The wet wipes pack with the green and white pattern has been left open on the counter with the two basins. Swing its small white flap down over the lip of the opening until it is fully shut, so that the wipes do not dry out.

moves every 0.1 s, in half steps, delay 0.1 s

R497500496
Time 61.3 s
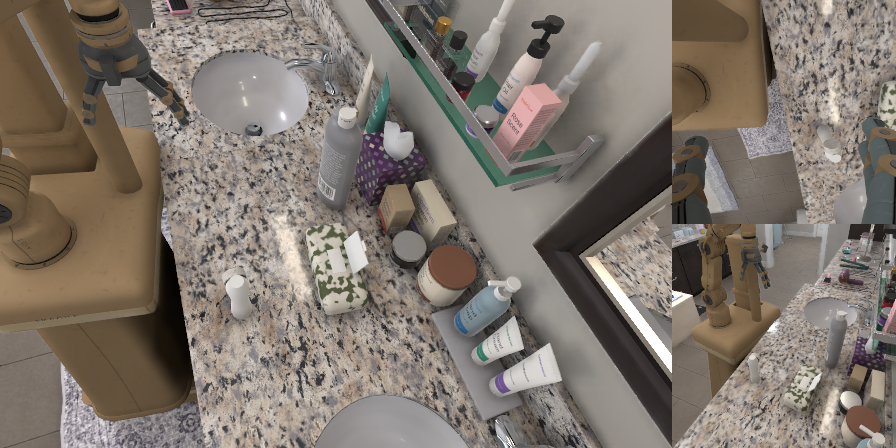C555 R443608362500600500598500520106t500437622i510562623m490562623e400581348

R503504499501502498500t500506500i500494500m500494500
R512510504503506495500t500512500i500489500m500489500
R527520510503514490500t500511500i500489500m500489500
R544530515506520485500t500510499i500490499m500490499
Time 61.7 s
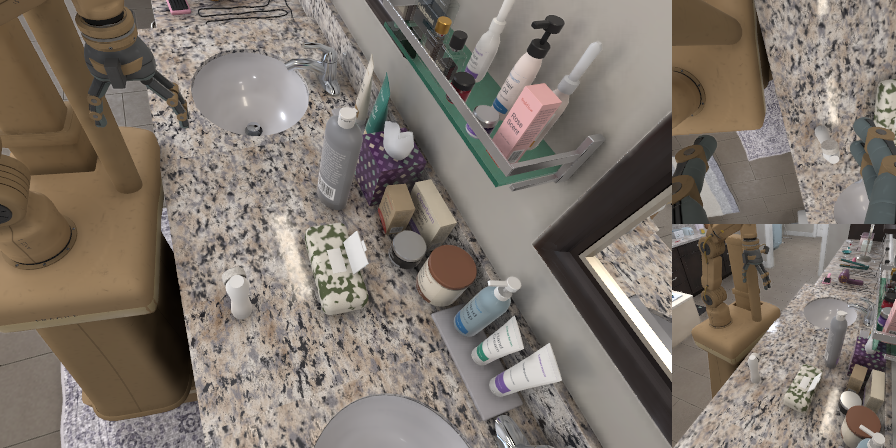C555 R445610363502600501599498517094t500445623i510554624m490554624e400581348

R558536520509526480500t500507499i500490499m500490499
R564540521511530476500t500506500i500489500m500489500
R565540519511530476500t500505500i500488500m500488500
R564538516511530476500t500506500i500495500m500495500
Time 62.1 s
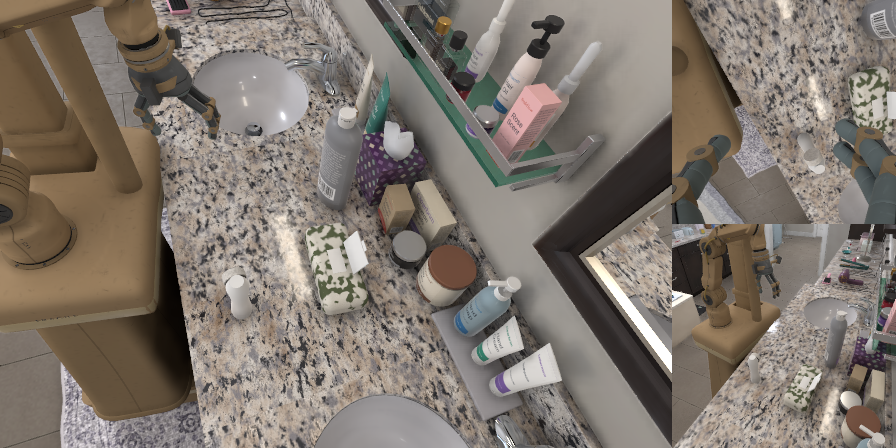C555 R458618368517598504599483497073t500454622i510542623m490542623e400581349

R564536512509530475500t500507500i500495500m500495500
R563536509509528475500t500508500
R564536507509528475500t500503501i500493500m500493500
R563534505509530475500t500499500i500499500m500499500
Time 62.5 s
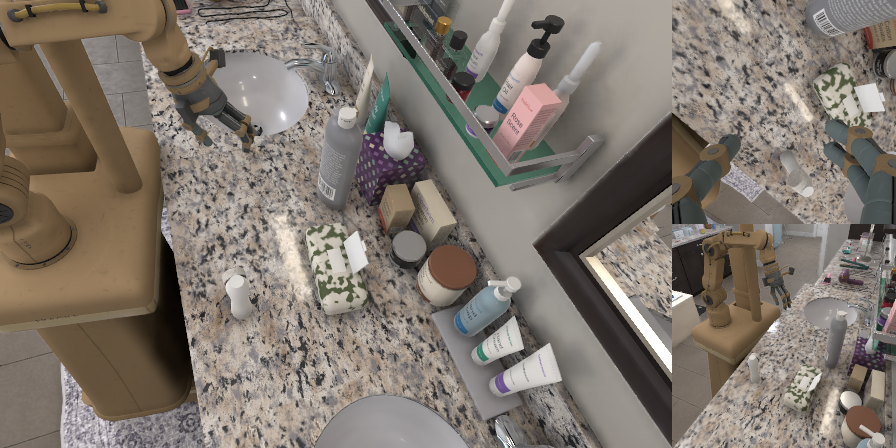C555 R473626371534594505591468474059t500462622i510536623m490536623e403582350

R561532501511530476500t500502500
R560532498511530476500t500504500i500497500m500497500
R559530496508530477500t500513499i500490499m500490499
R556530494508528477500t500500499i500501500m500501500
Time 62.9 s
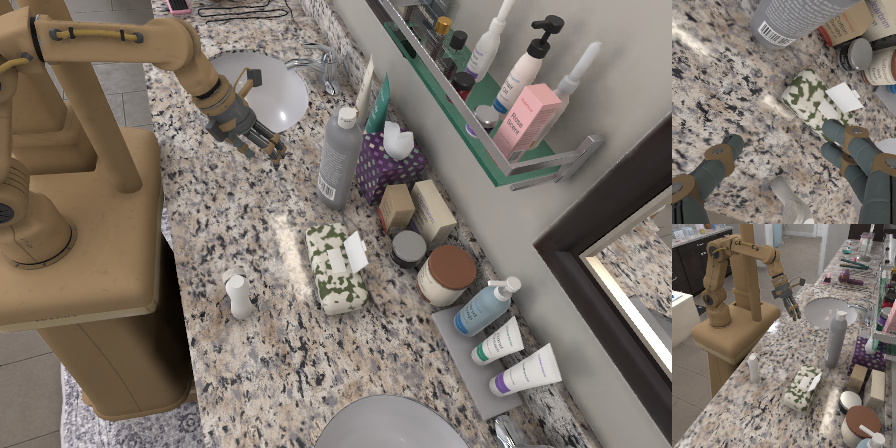C555 R487634372550586502576457452054t500464623i510533623m490533623e407584351

R554530493509528475500t500498500
R551530489509530475500
R551528486508530477500
R549528485508530477500
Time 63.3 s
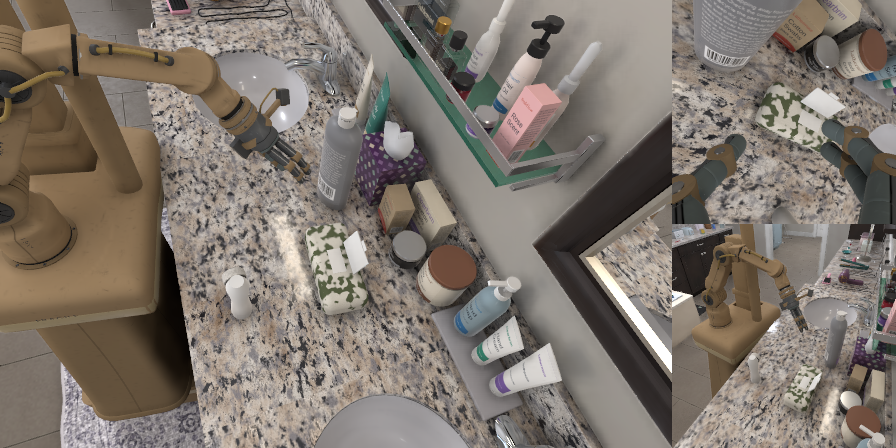C555 R499640370564577494555449434055t500465622i510534623m490534623e413587354

R547528484508528477500
R543526483508528477500
R540526481508530477500
R536526479508530477500
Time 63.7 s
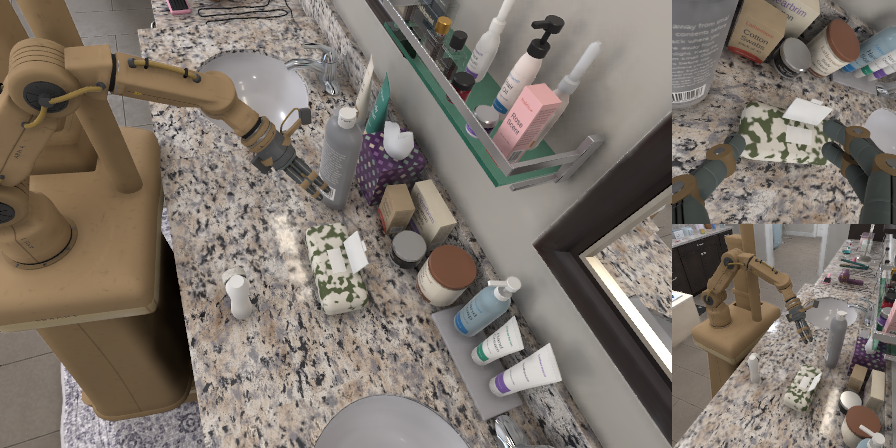C555 R510646367573566483530447421055t500464623i510534623m490534623e420592357

R533526477506530476500
R531528476508530477500
R528528477509530475500
R525528475509530475500
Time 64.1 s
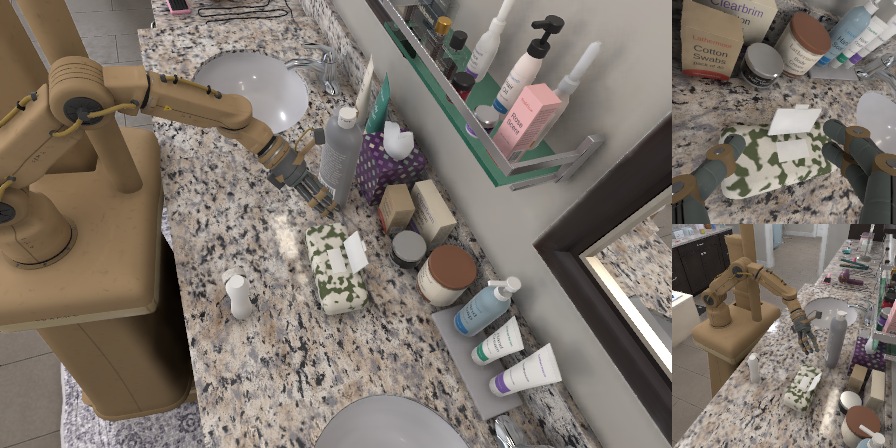C555 R518653362578555469502449414055t500464623i510535623m490535623e427599360

R519524478509526480500
R512520482507522483500
R507512488504514488500
R501504494
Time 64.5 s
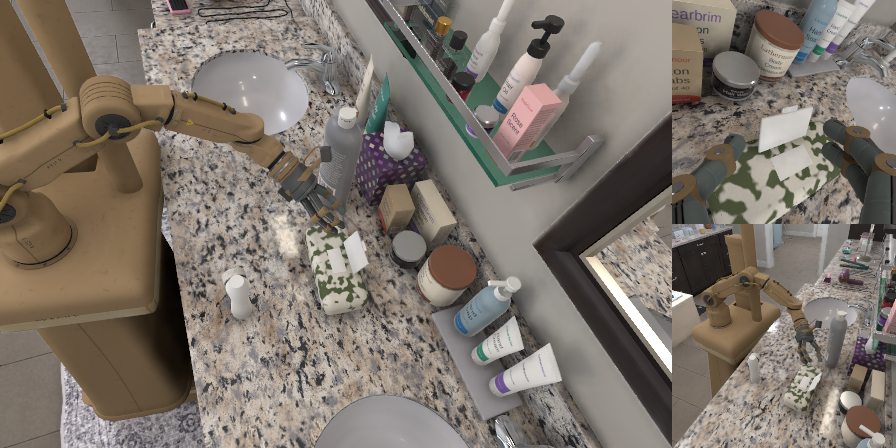C555 R522658358578546458480455413055t500464623i510535623m490535623e432608363

hold
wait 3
R497500496
R497498494
hold
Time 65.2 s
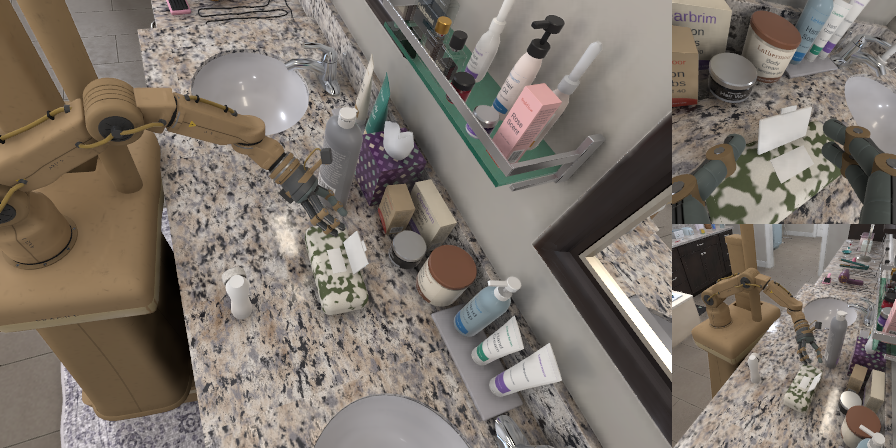C555 R522658358578545457478455413055t500464623i510535623m490535623e433609363

hold
R497502496
R506506494
R515512490
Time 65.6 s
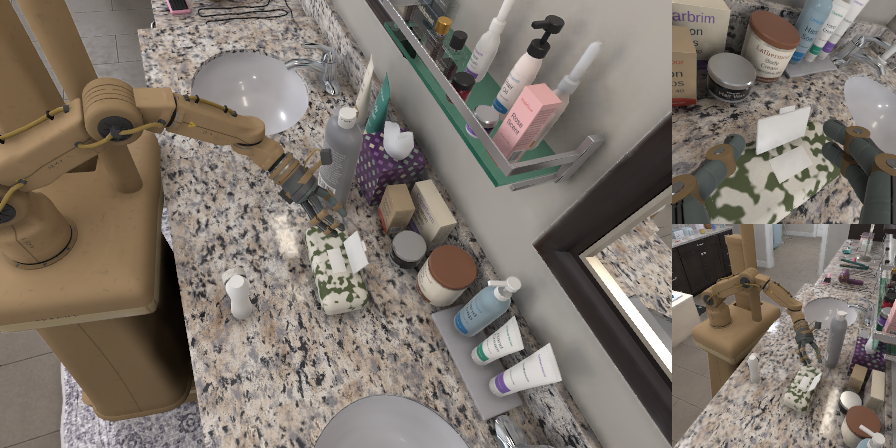C555 R522658357578545457478455413055t500464623i510535623m490535623e433609363

R526518485
R534526480
R532526479
R524522477
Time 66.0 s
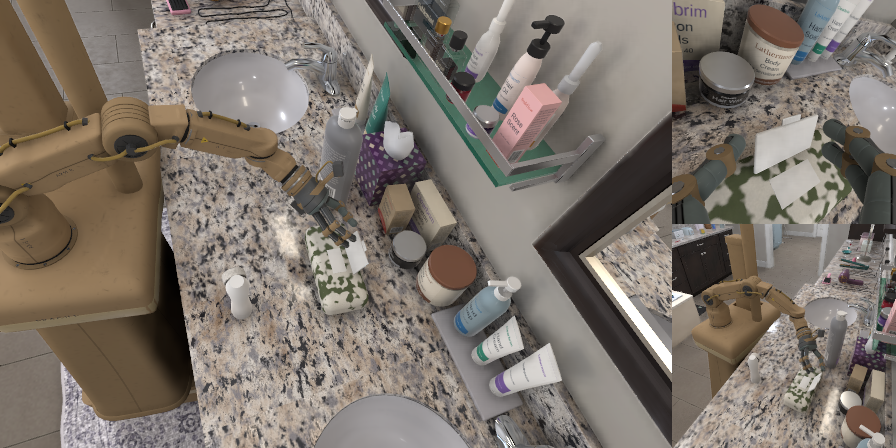C555 R529663354578545457478455413055t500464623i510535623m490535623e437616362

R513516475
R504512475
R494498481502500501500
R484486487
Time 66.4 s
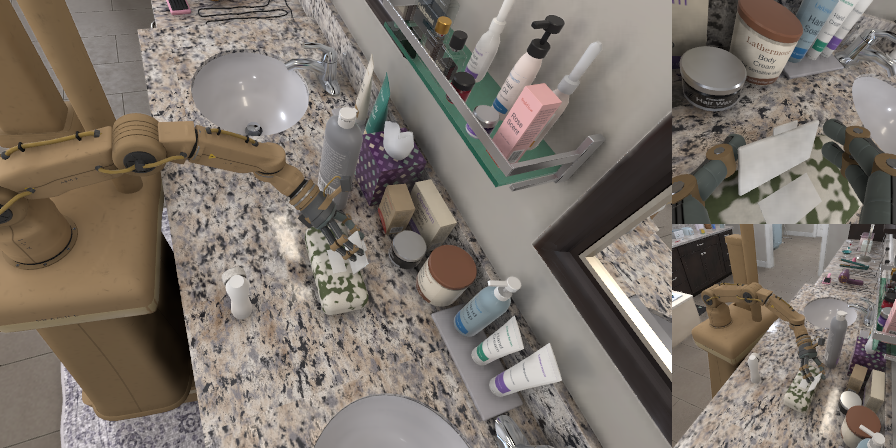C555 R532666350578545457479455413056t500464623i510535623m490535623e439621360

R475482487504502505500
R469482481506502510500
R463486471510502515500
R461494463513502518500
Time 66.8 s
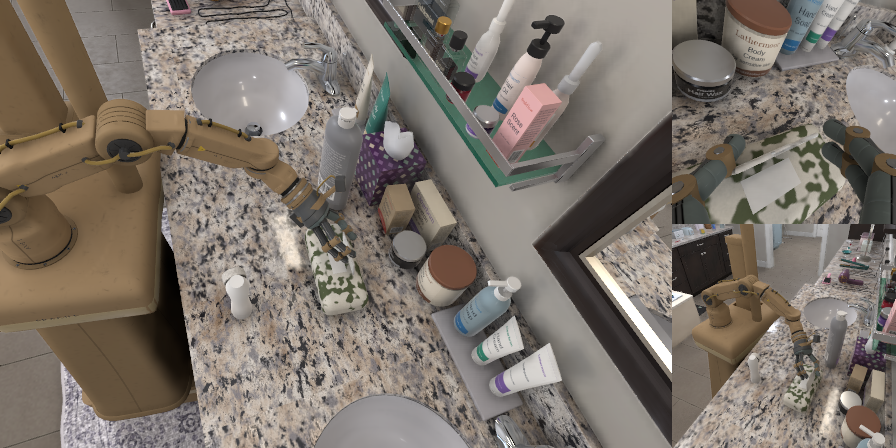C555 R527663347575551458480457412056t500464623i510535623m490535623e437613358

R463506460513502518500
R467516460512502516500
R474520468508502511500
R483520477503500506500
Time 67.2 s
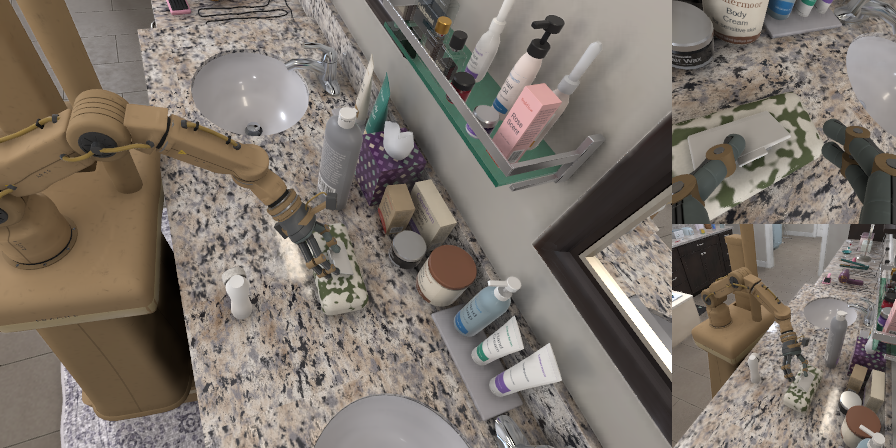C555 R520665339568563463484464408056t500464623i510535623m490535623e434605352

R487518486503500504500
R490514490
R494514494
R496514495
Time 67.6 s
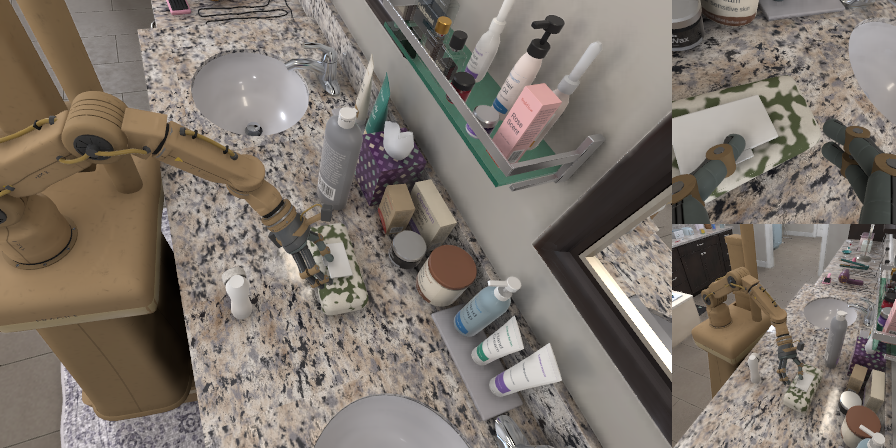C555 R518668336566565464485465408056t500464623i510535623m490535623e433604350

R496518495
R497520494t500498500
R498516495
Rt500495500
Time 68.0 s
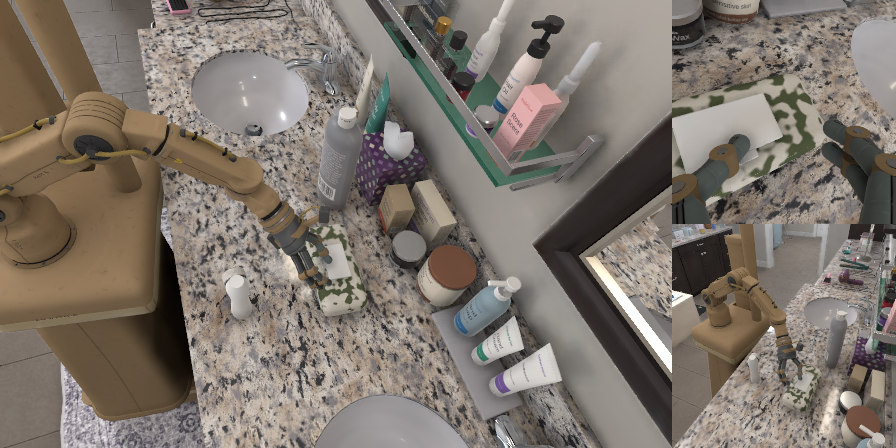C555 R517670337567565465484466407051t500468622i510535623m490535623e434605350

Rt500494501
Rt500493501
R499500497500500500500t500494501i500498500m500498500
Rt500493502
hold
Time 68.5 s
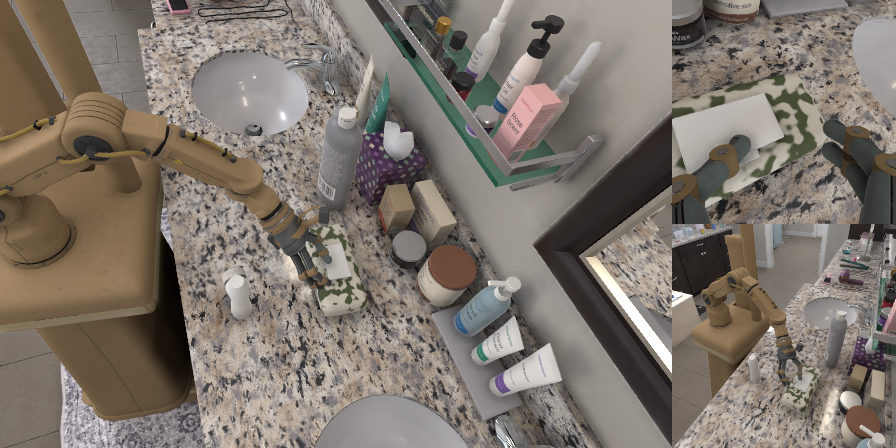C555 R517670337567566465484467407052t500468621i510534623m490534623e434605350

hold
hold
R499502497
R499500497t500494500
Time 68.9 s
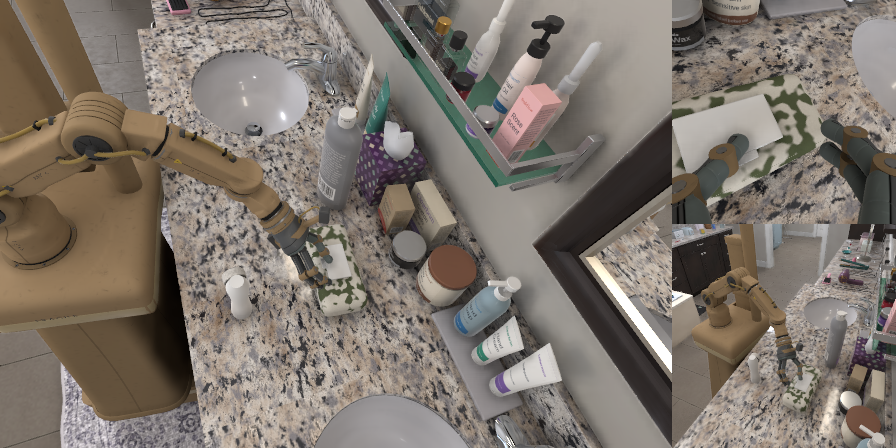C555 R517670337567565465484467407051t500467623i510533623m490533623e434605350

R499498497i500501500m500501500
R499492497t500492500i500502500m500502500
R496484498t500494500
R490466501t500494500i500507500m500507500
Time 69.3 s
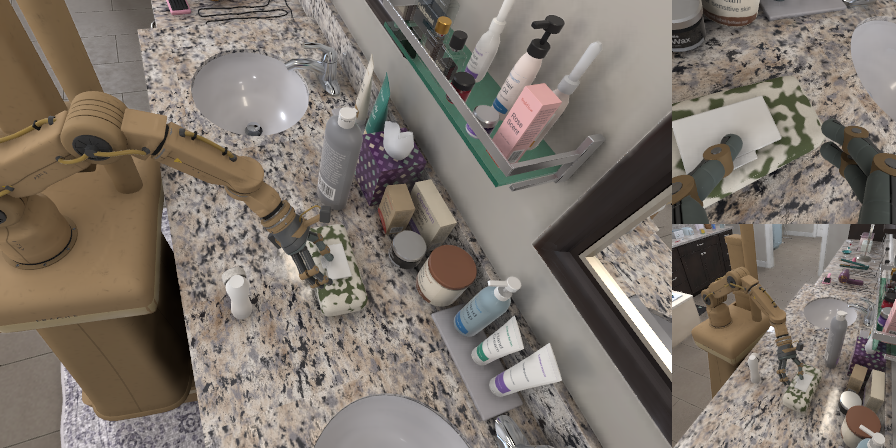C555 R518668337567565465484466407058t500461623i510534623m490534623e433604350

R484446505t500493500i500512500m500512500
R475436509t500489500i500516500m500516500
R467438514t500485500i500517500m500517500
R468452512t500482499i500517500m500517500
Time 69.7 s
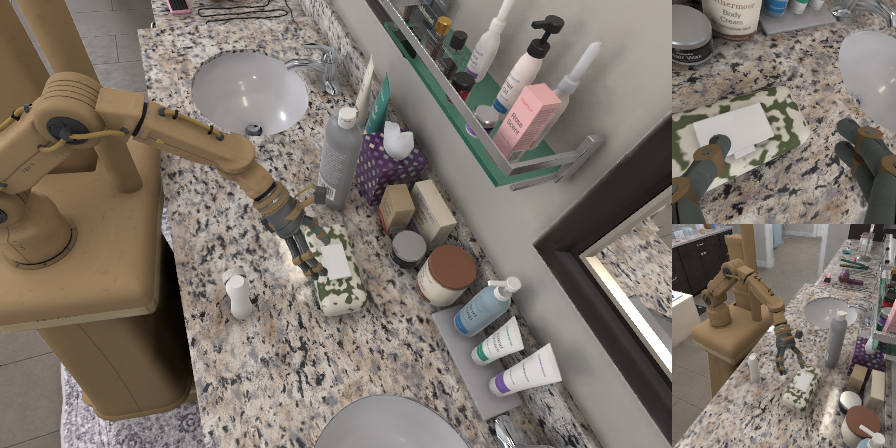C555 R514657339567565465484466407081t500451623i510547624m490547624e428598350

R478470507t500488500i500512500m500512500
R487486502t500494499i500507499m500507499
R494494499
Ri500501500m500501500
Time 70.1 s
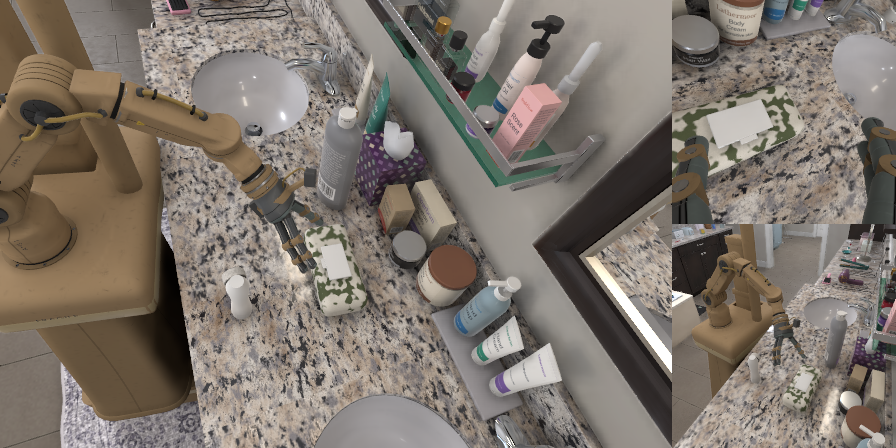C555 R510651341567565465484466407106t500437623i510562623m490562623e423593351

hold
hold
hold
hold
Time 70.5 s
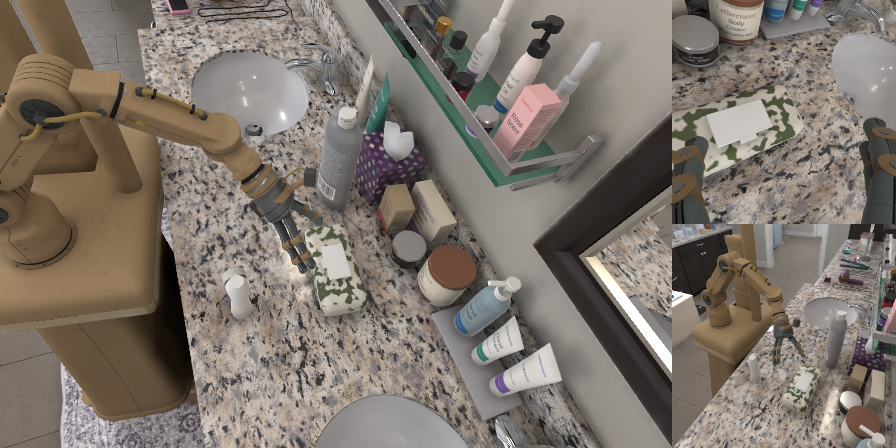C555 R510651341567565465484466407106t500437622i510563623m490563623e423593351

hold
hold
hold
hold
